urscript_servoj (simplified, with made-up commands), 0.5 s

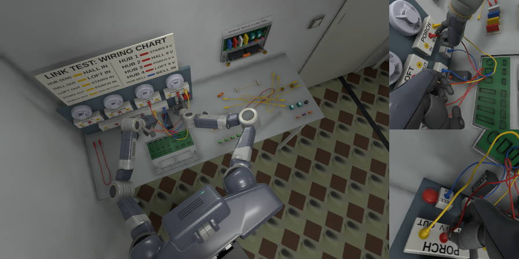R joints 47 85 -110 86 30 -46 -78, 665 -300 211, 93 -36 -5, 5 27 -96, 0, tips 15 41 124, 16 58 126, 7 44 64, -10 43 57, -22 41 52. L joints -3 73 -52 47 62 -79 -25, 596 -62 220, -8 15 -98, -42 89 17, 13, tips 17 -27 107, 17 -67 108, 6 -43 74, -10 -40 66, -22 -39 60. Torso joints 690. Base. Camera 48 -6 1474, 30 -19 -93, -58 -81 -3
right: servoj([0.8187, 1.4863, -1.9278, 1.5017, 0.5285, -0.8014, -1.3583])
right: rq_move(255)
right: set_thumb([0.015, 0.041, 0.124])
right: set_index([0.016, 0.058, 0.126])
right: set_middle([0.007, 0.044, 0.064])
right: set_ring([-0.010, 0.043, 0.057])
right: set_little([-0.022, 0.041, 0.052])
left: servoj([-0.0534, 1.2749, -0.9079, 0.8268, 1.0859, -1.3785, -0.4283])
left: rq_move(221)
left: set_thumb([0.017, -0.027, 0.107])
left: set_index([0.017, -0.067, 0.108])
left: set_middle([0.006, -0.043, 0.074])
left: set_ring([-0.010, -0.040, 0.066])
left: set_little([-0.022, -0.039, 0.060])
set_torso([0.690])
set_base([0.000, 0.000, 0.0000])

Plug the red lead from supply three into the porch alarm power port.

right: servoj([0.7880, 1.4882, -1.9265, 1.4202, 0.5656, -0.7583, -1.3974])
right: set_thumb([0.016, 0.050, 0.122])
right: set_index([0.018, 0.047, 0.123])
right: set_little([-0.021, 0.041, 0.052])
left: servoj([-0.0655, 1.2818, -0.9050, 0.7914, 1.0908, -1.3702, -0.4464])
left: rq_move(220)
left: set_index([0.018, -0.067, 0.108])
left: set_little([-0.021, -0.039, 0.060])
